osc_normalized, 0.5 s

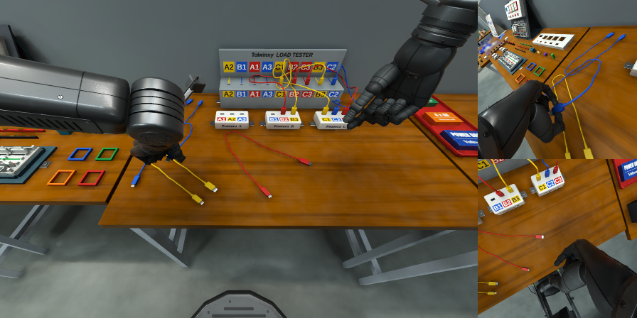R 474 -217 212, -30 64 -71, 30 -64 -71, 10, tips 15 29 124, 16 65 125, 6 43 74, -10 40 66, -22 39 59. L 491 165 84, 13 -14 -98, -48 -87 6, 5, tips 17 -32 106, 19 -60 108, 6 -44 63, -10 -41 57, -22 -41 52. Base. Head 0 36. Camera 201 -1 422, 64 0 -77, 0 -100 0

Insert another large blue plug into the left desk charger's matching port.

[0.056, 0.489, -0.006, 0.000, 0.000, 0.000, 0.79, 0.000, 0.000, 0.000, 0.000, 0.000, 0.000, 0.000, 0.000, 0.000, 0.000, 0.000, 0.000, 0.000, 0.000, 0.000, 0.130, -0.556, 0.222, -0.267, -0.311, -0.400, 1.00, 0.007, 0.000, -0.003, 0.000, 0.000, 0.000, 0.000, 0.000, 0.000, 0.003, -0.006, -0.007, -0.003, -0.008, -0.007, 0.000, 0.000, 0.000, 0.000, 0.000]
